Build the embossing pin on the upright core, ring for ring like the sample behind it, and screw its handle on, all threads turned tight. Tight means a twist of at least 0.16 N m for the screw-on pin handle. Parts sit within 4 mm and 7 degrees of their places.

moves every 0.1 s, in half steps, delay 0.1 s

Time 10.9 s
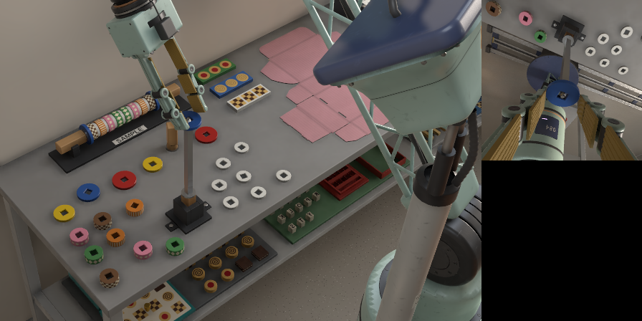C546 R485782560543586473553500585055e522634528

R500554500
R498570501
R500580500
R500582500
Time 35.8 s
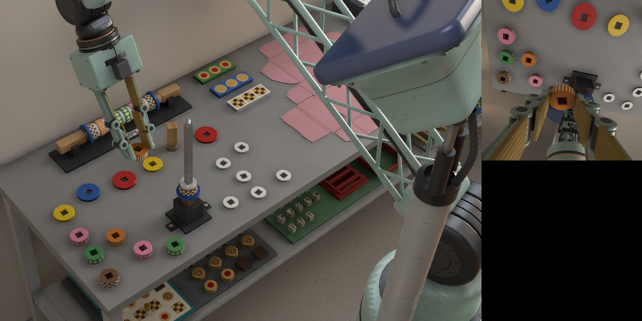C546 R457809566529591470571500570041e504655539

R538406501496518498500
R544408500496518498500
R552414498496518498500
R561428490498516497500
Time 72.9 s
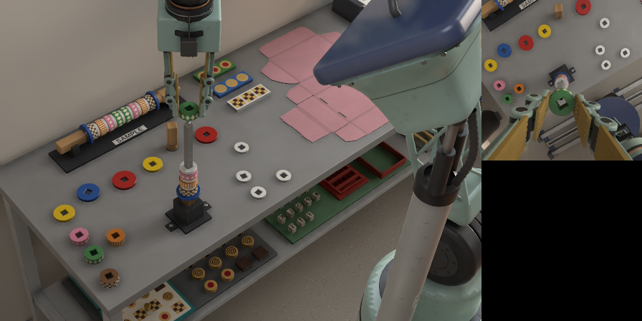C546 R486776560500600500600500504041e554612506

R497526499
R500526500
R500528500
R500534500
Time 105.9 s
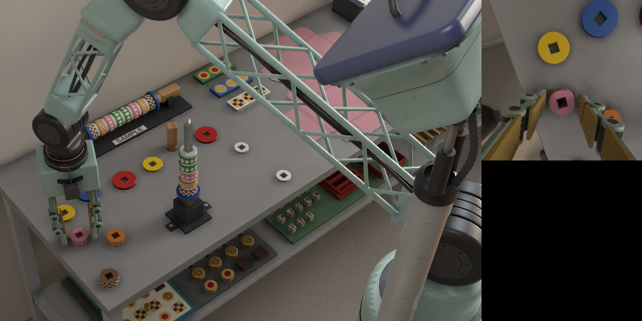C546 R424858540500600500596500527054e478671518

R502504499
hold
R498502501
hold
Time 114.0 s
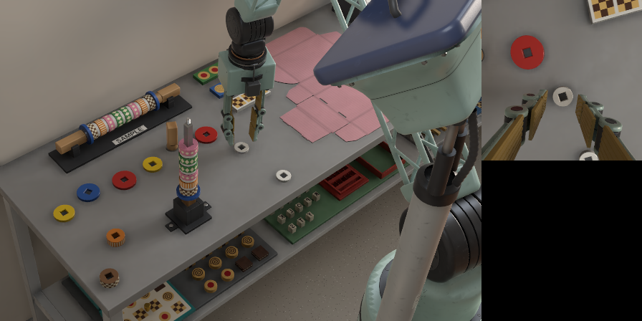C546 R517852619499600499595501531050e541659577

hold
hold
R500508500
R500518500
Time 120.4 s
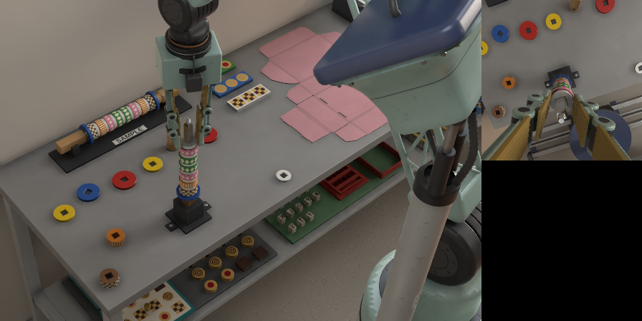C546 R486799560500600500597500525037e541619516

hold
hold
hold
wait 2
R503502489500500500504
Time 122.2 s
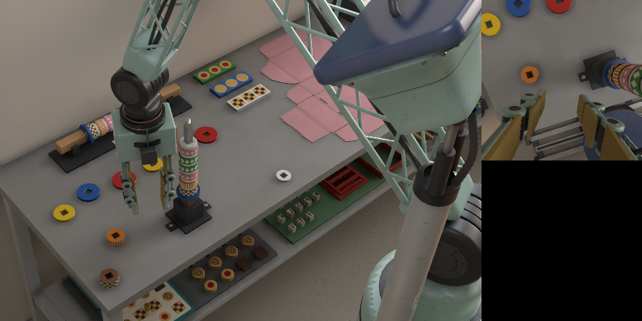C546 R463832540502600500597498525054e507641517

R434566502
R444556503
R454544504
R470528504
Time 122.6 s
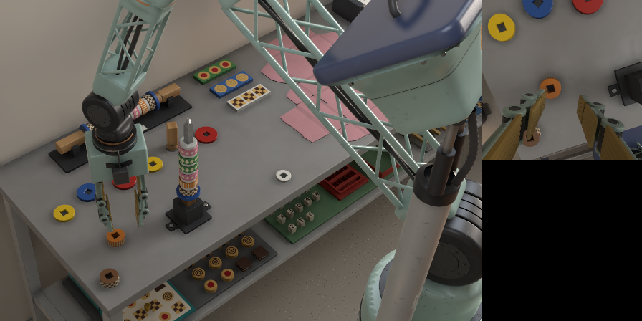C546 R449846540502600499597498525054e493655519

R481518504
R490508503
hold
hold
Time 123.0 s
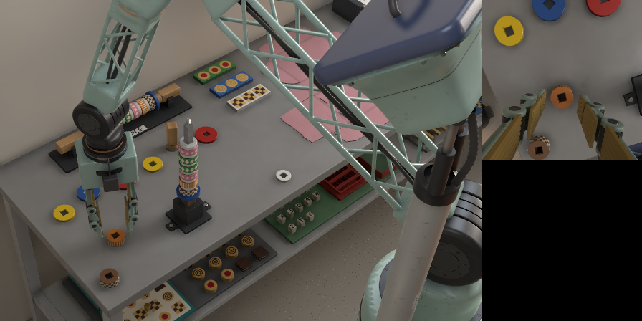C546 R444851541501600500597499525054e489659520

hold
R502508499
R502518499
R501526502
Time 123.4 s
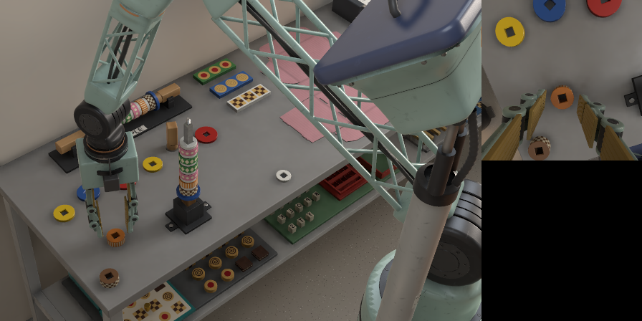C546 R445851541500600500597500525054e489659520

R501526502
R500522500
R500516500
R500512500
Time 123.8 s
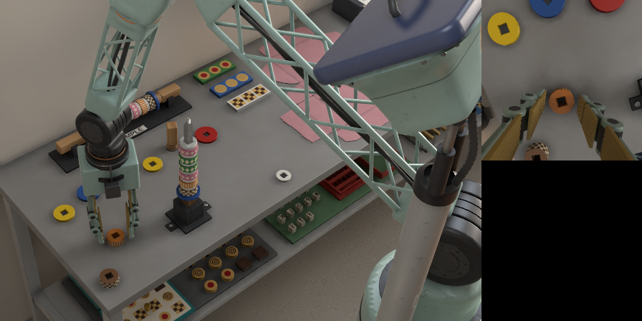C546 R445857541500600499597500525054e486663522

R500508500500500500481
R500504500
R500502500
hold
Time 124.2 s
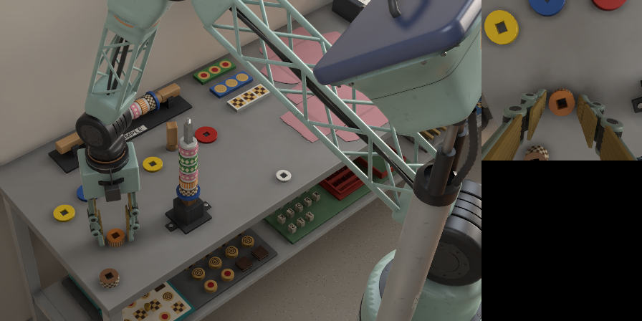C546 R445859541500600499597500525048e485665522

hold
hold
R500502500500500500493
R500502500500500500504
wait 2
R500488500
R500472500
R502442499
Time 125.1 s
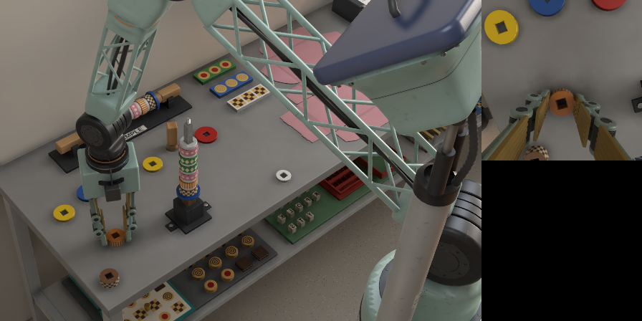C546 R445858541500600500597500525041e486664522

R503418501500498500500
R506400503
R510396506
R516394507499498498500
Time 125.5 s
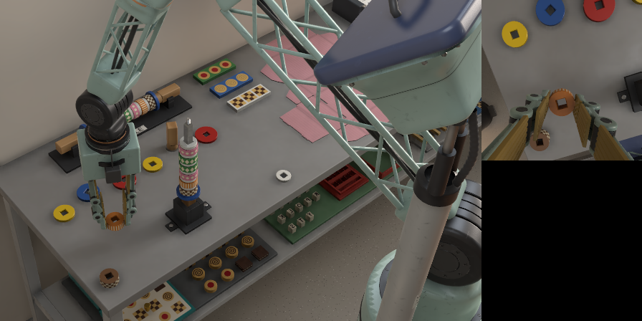C546 R445841541499600500597501526041e495652518

R519392509
R525394511499498498500
R529396513500496496500
R535398517
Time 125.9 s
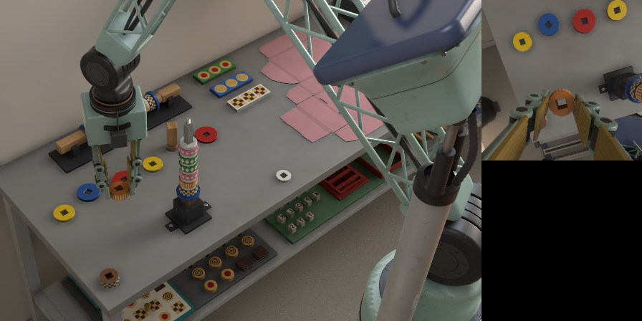C546 R450818543498600500596502527041e511636513

R539402519498498497500
R544404520499498498500
R548406523499496498500
R556410528
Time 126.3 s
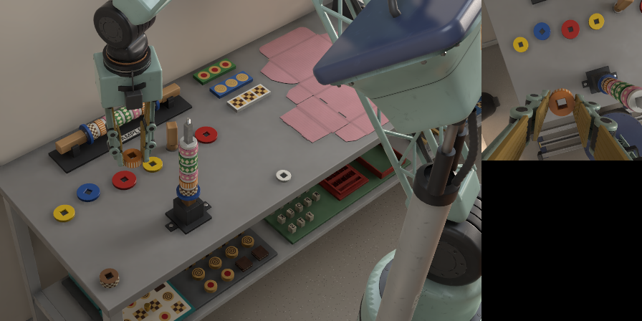C546 R458796547498600500596502529041e528623509

R562418531500498496500
R571430535500498496500
R575448537
R571476535
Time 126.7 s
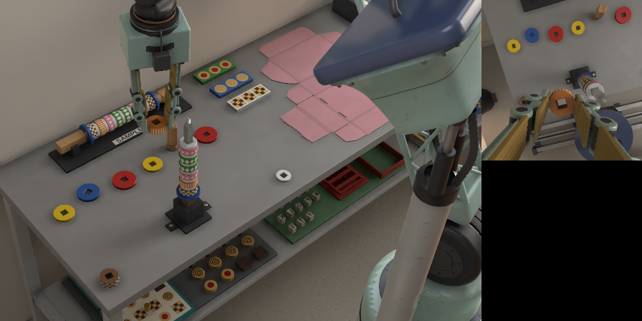C546 R472778553498600500595502531041e546614505

R559498530500498496500
R540510521
R523512512
R509510504
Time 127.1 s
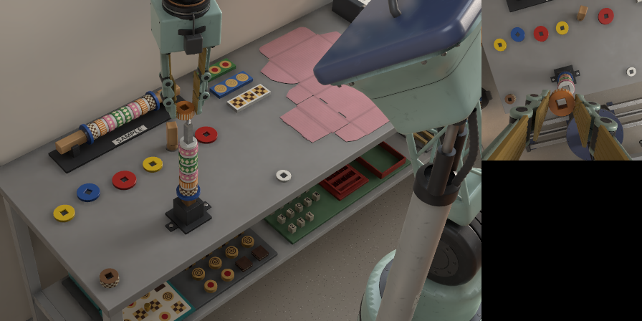C546 R485775560499600499595502532041e554611506

hold
hold
hold
R500508500
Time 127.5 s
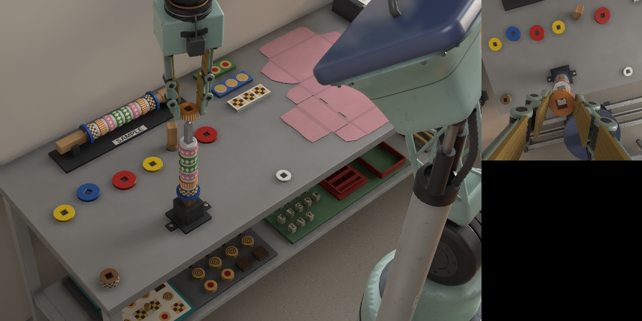C546 R486777560500600500595500532041e553612506

R498516501
R498524501
R500526500
R500528500501500502500
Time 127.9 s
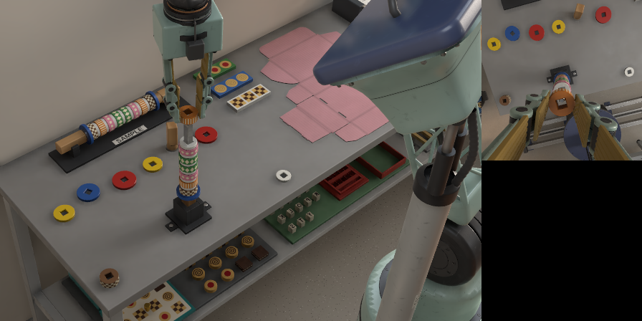C546 R486780560500600499595500532041e552613508

R500530500
R500536500
R500542500
R500538500
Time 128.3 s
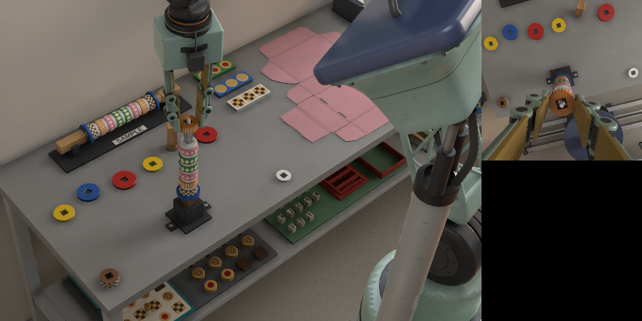C546 R486787560500600500595500532041e548615511

R500530500
R500522500
R500516500
R502510499
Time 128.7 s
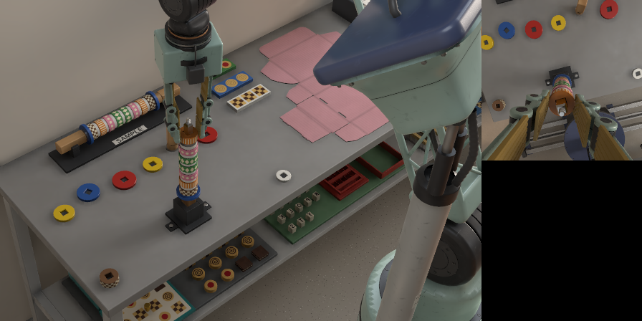C546 R485794560500600500595500532041e544618514

R500506500500500500513
R500504500
R500504500
hold
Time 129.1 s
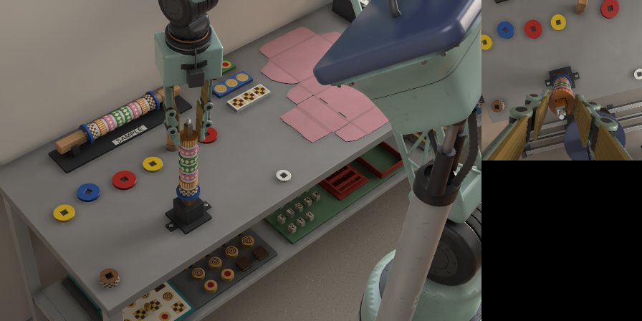C546 R485796560500600500595500532046e543618515

hold
hold
hold
hold
R495506512
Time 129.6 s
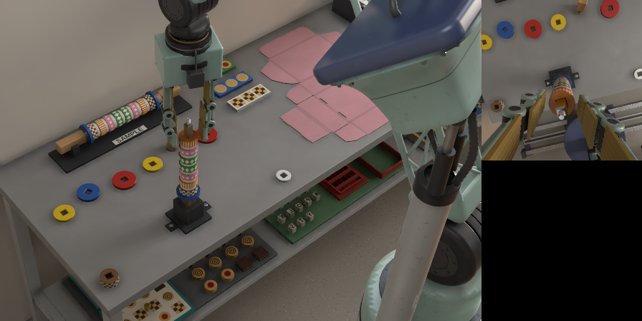C546 R486796560500600500595500532054e543618515

R492516526
R492536546
R499550561
R517564569
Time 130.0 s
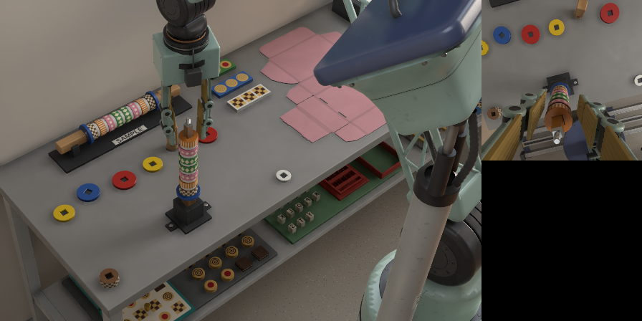C546 R484801567500600499595500532054e540622520

R537572564503500501496
R557572557
R569570547
R579566540
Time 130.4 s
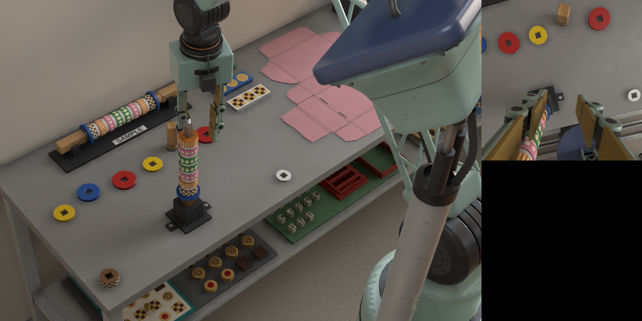C546 R493817581500600498595501532050e536631536

R582564533
R587562530
R590562526
R590560524
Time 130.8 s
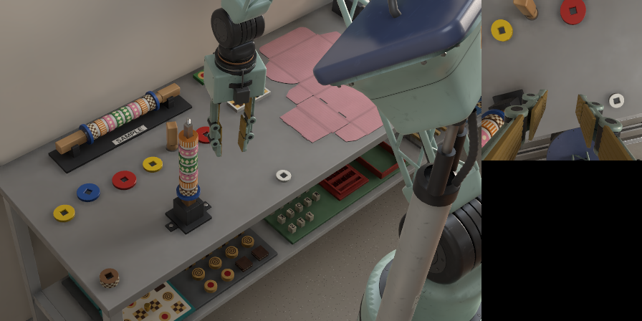C546 R511831588499600499595501532050e539637550

R591558521
R593554520
R589552518
R576544516
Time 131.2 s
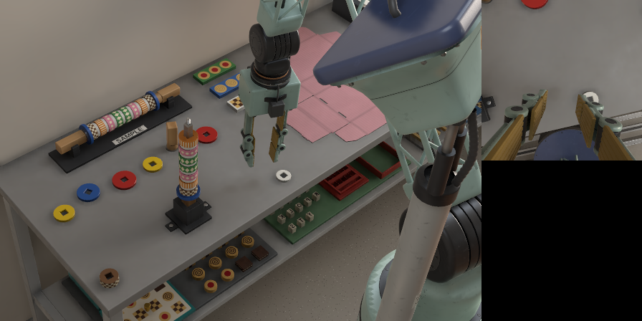C546 R531844593499600499595502532050e547645565

R562536510
R542524505
R525514504
R513504502
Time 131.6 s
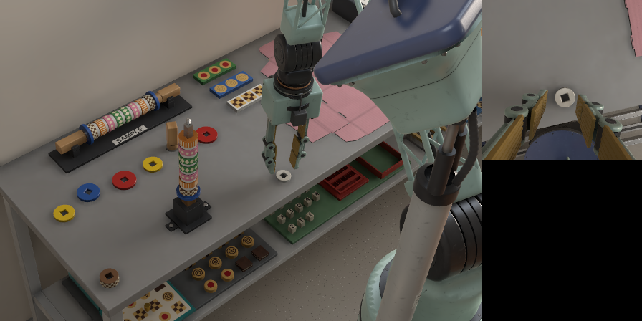C546 R543851595499600500595501532050e553651575

R504500500
hold
hold
R499510498
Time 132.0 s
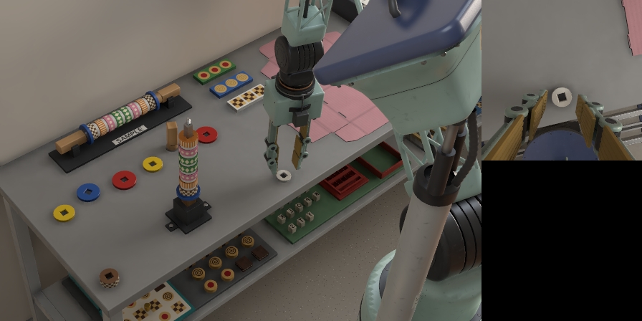C546 R544852595500600500595500532050e553651575

R499518498
R500526500
R502526499
R500522500
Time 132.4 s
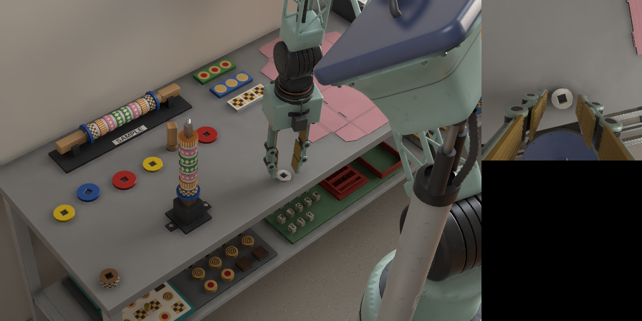C546 R544856595500600500595500532050e552654577

R500516500
R500512500
R500508500500500500481
R500504500
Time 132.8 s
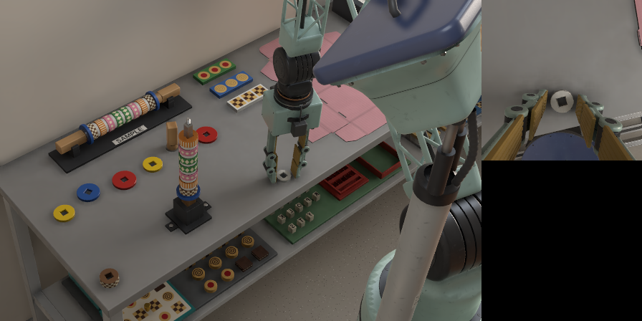C546 R544859595500600500595500532050e551658580

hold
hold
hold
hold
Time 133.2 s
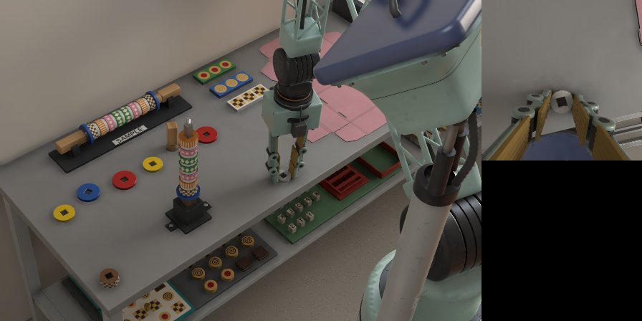C546 R544860595500600500595500532037e551658581

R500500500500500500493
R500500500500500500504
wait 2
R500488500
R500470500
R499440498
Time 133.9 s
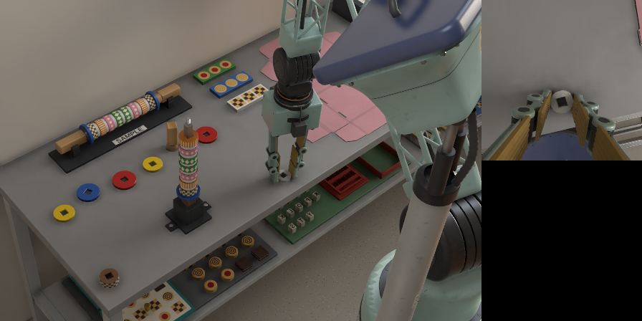C546 R544859595500600500595500532037e551657580

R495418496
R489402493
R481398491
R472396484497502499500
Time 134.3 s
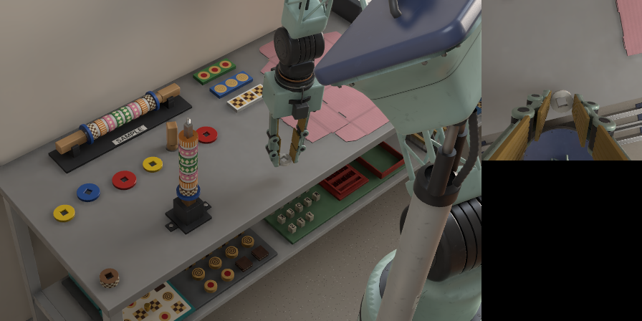C546 R542842594499600501595500532038e555643567

R465396479
R459402478
R453406474
R446408471497502499500
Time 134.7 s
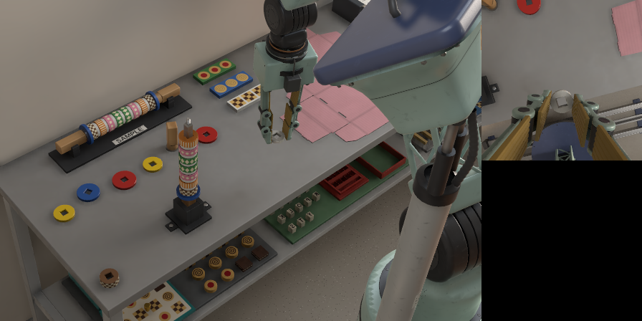C546 R535819590500600501595500531037e559627547

R443412470
R441414467
R435416464497502502500
R431422461
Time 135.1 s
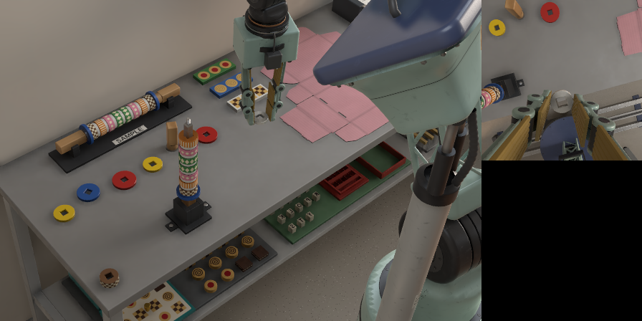C546 R523799584501600501595499530037e561617528

R427428459
R425434456
R422440453
R418450451498502504500
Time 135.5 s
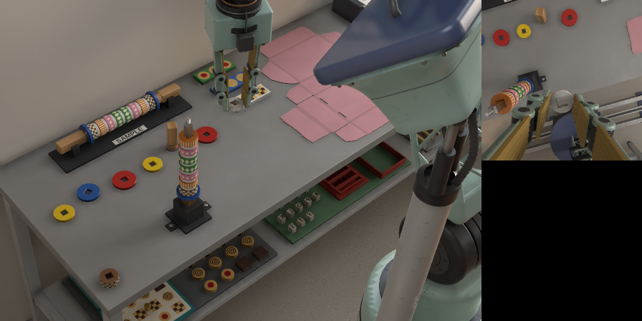C546 R508783575501600501596498529037e561612514

R417466449
R426488453
R440508461
R461516472
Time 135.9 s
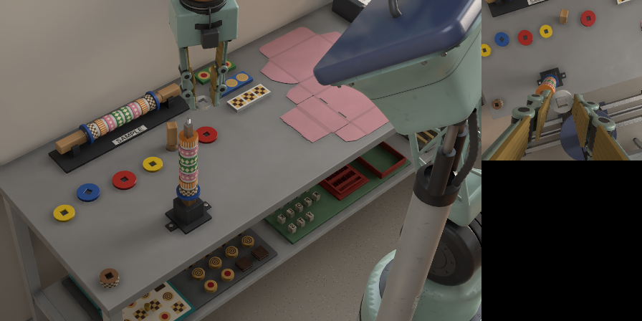C546 R491775564501600502596498529037e557611506

R479514484
R492510493
hold
hold
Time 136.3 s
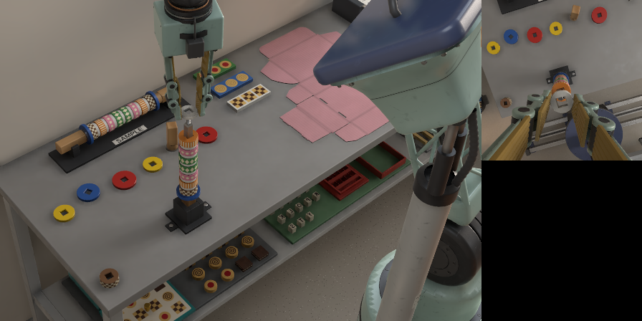C546 R486777560500600501596500529037e553612506

hold
R499508498
R499518498
R498526501
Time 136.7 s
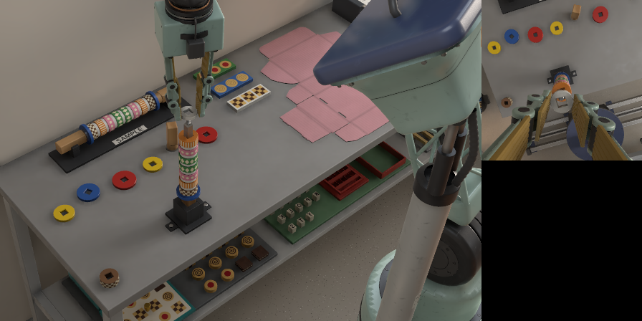C546 R486778560500600500596500529037e553612507

R498526501
R500528500
R500530500
R500532500
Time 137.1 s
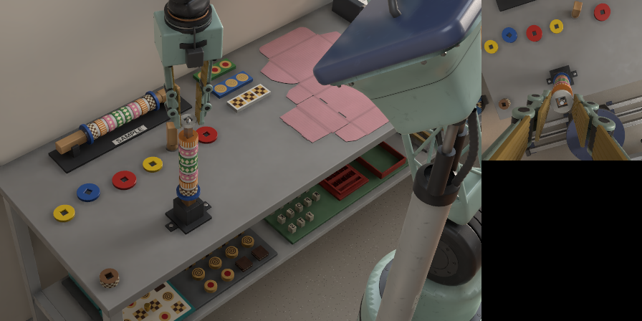C546 R486784560500600500596500529037e550614509

R502530499
R500524500
R500518500
R500512500
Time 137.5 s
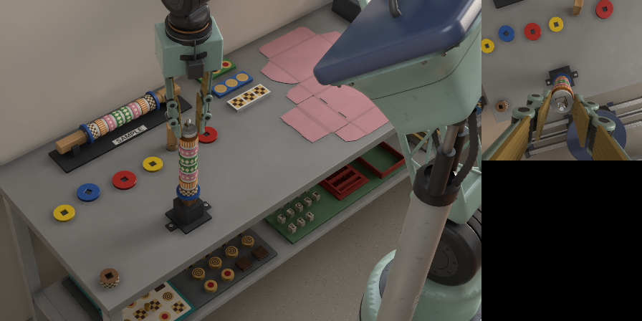C546 R486790560500600500596500529037e546616512

R500506500500500500513
R500502500
R500502500
hold
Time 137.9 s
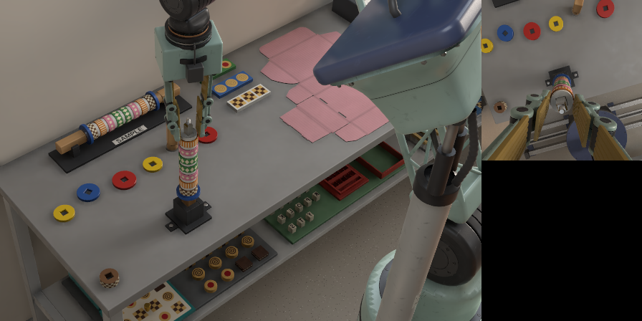C546 R486792560500600500596500529046e545617513

hold
hold
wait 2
R505504488500500500504
R508510474
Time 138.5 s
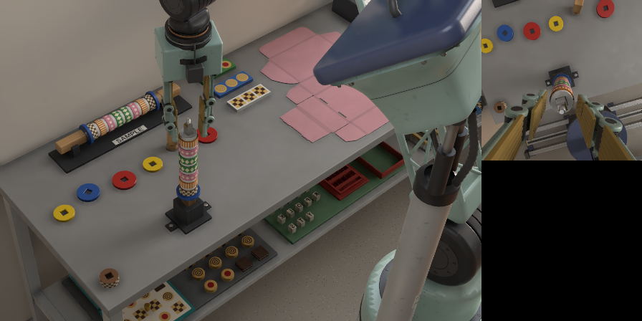C546 R486792560500600500596500529050e545617513

R505522453
R498536437
R484552426
R471560427
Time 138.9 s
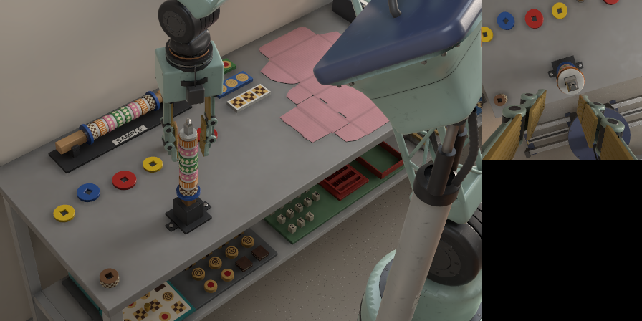C546 R486799548500600501596500529054e543617510

R456568433
R449570437
R444570444
R440570449
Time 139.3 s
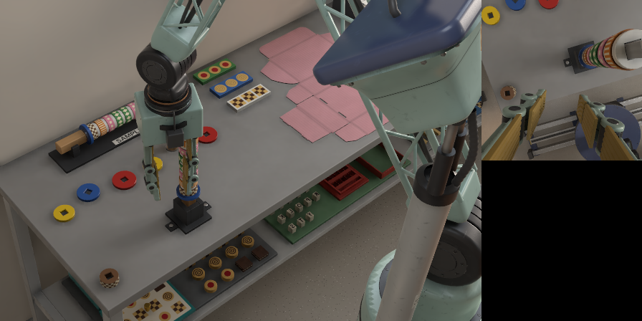C546 R476814534501600501596499529054e527624507

R438572453
R437572456
R435572457
R436572458
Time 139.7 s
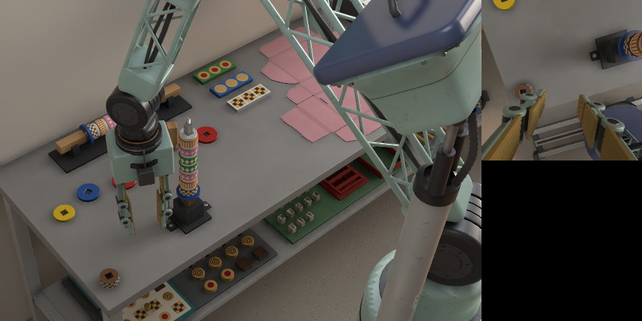C546 R463829523501600501596498529054e508635505

R436572461
R438568465
R446558471
R456546477
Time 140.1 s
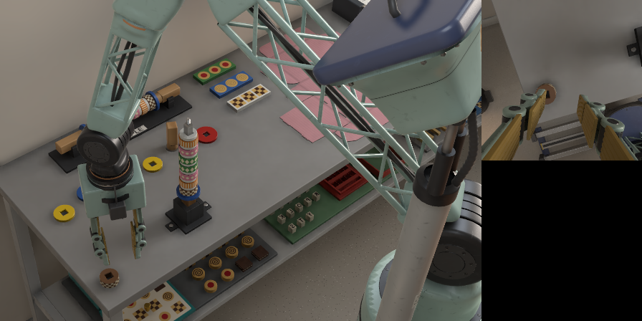C546 R450845515502600501596498529054e492649502

R472530484
R483518491
R492508498
hold
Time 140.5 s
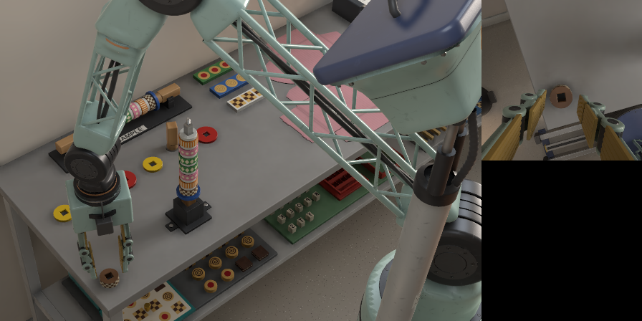C546 R444851512501600500596499529054e484656500

hold
hold
R501508502
R501518502
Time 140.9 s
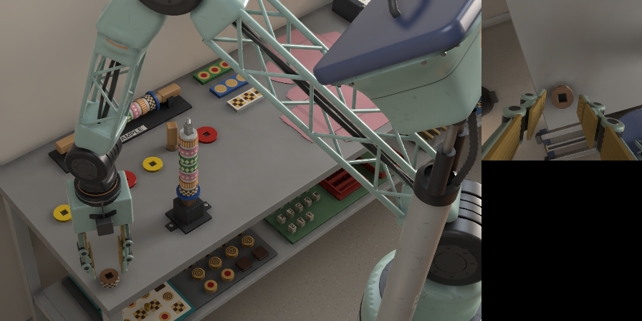C546 R444851512500600500596500529054e484656500

R500526500
R500526500
R500522500
R500516500
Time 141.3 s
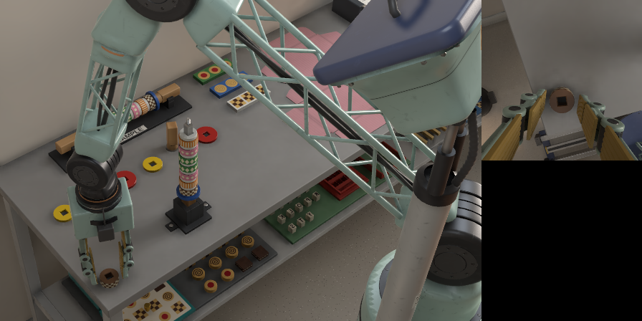C546 R444856512500600500596500529054e481660501

R500510500
R500506500500500500481
R500504500
R500504500
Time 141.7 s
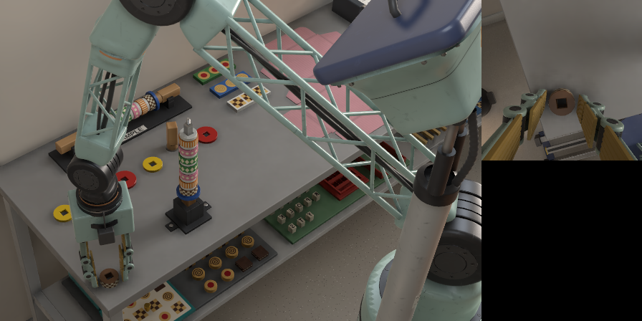C546 R444858512500600500596500529048e480662502

hold
hold
R500502500500500500493
R500502500500500500504
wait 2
R500488500
R500472500
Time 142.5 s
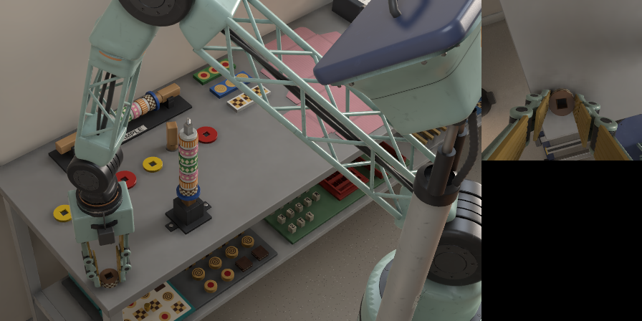C546 R444859512500600500596500529041e480662502

R503444501
R504422502500498500500
R508402507
R513396514499496498500
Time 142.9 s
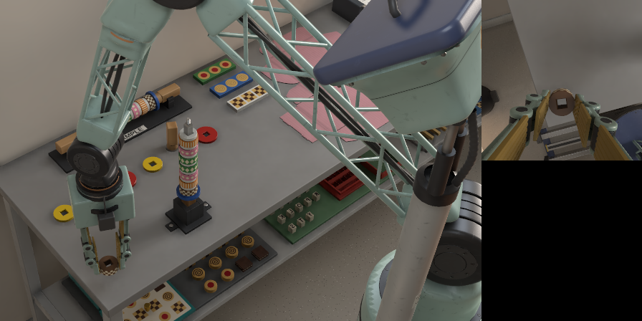C546 R445845512499600500596501530041e487653500

R518396519
R521398525499496498500
R527402531499494498500
R532404535501494497500
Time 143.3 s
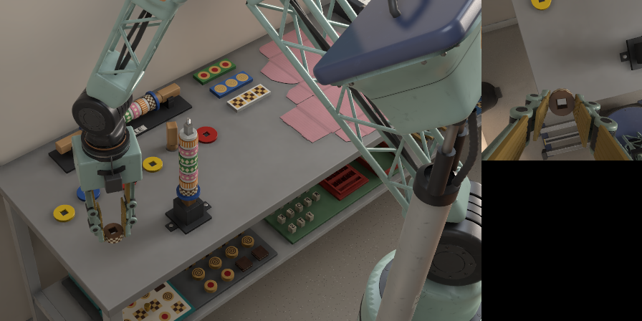C546 R449822517498600500595502532041e504637499

R537406539501496497500
R540410541501496497500
R543414546500494496500
R545416550500494496500
